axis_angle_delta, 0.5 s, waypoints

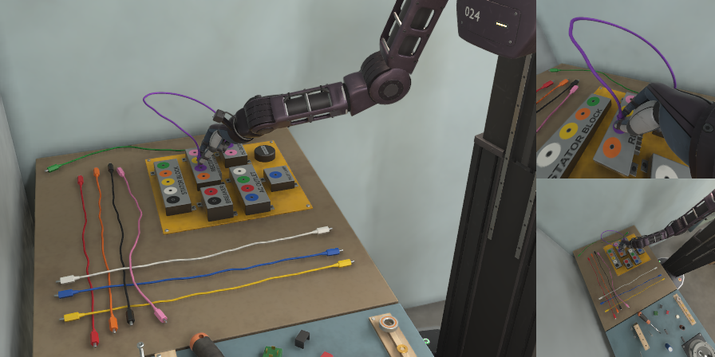R 424 -474 49, 59 -14 -80, -26 -97 -2, 2, tips 14 29 105, 13 49 106, 6 38 52, -9 36 47, -19 36 42. Base. Camera 953 707 829, -43 -72 -55, -86 52 -1

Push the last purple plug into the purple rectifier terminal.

position: 0.0 0.1 -0.3; rotation: 0.73 0.68 -0.03 0.2; gripper: 0.0; thumb: 0.2 2.6 -1.2; index: 0.5 -2.6 -1.3; middle: 0.0 0.0 0.0; ring: 0.0 -0.1 0.0; little: 0.0 0.0 0.0
base: 0.0 0.0 0.0
